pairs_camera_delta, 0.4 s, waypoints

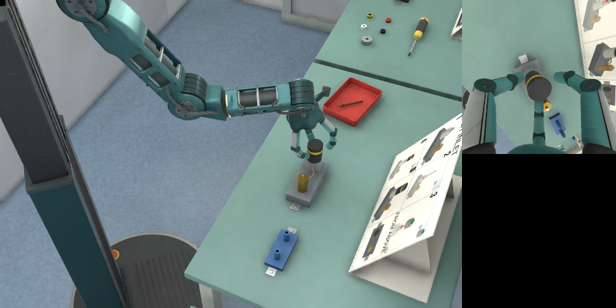R 226 -24 1548, 34 68 65, 21 62 -76, 58, tips 0 -37 153, 32 19 153, -32 19 152. Base. Camera 1272, -5 -66 -75

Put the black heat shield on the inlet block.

position x=-27 y=-54 z=-64 rotation rx=+3.3 ry=+7.8 rz=-8.2 grip=+1 thumb thumb_x=+0 thumb_y=+0 thumb_z=+0 index index_x=+0 index_y=+0 index_z=+0 middle middle_x=-1 middle_y=+0 middle_z=+0 | base forward=+0 left=+0 turn_left=+0.0
